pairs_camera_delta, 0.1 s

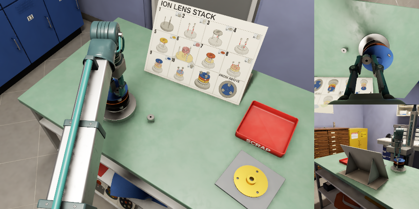R -135 -52 938, 3 62 78, -90 -32 28, 25. Camera 845, -3 -62 -78

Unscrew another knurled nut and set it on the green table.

position x=+0 y=-2 z=-2 rotation rx=-0.1 ry=-2.2 rz=-2.8 grip=-24
